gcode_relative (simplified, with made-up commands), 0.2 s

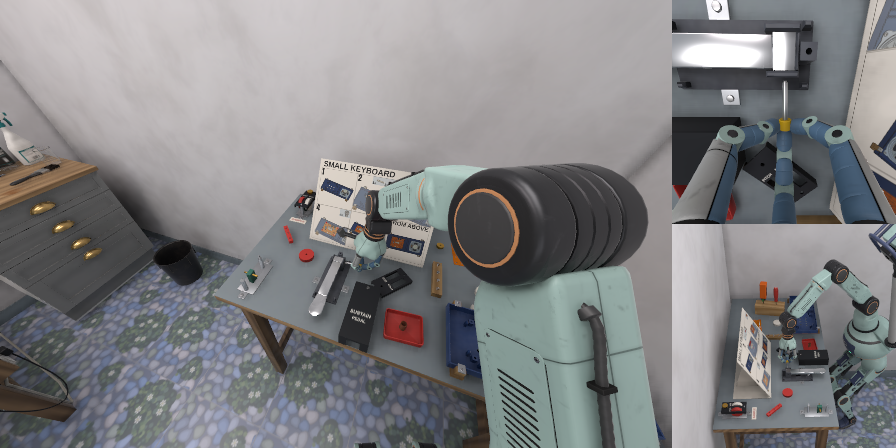R 509 124 43, 5 12 -99, 65 -75 -6, 5, tips 0 -13 146, 13 9 146, -3 2 144. Base. Camera 60 210 617, 75 0 -66, 0 -100 0

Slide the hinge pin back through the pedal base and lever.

G91 G1 X-0.6 Y3.6 Z-1.1 A0.5 B0.0 C-0.5 S0.0
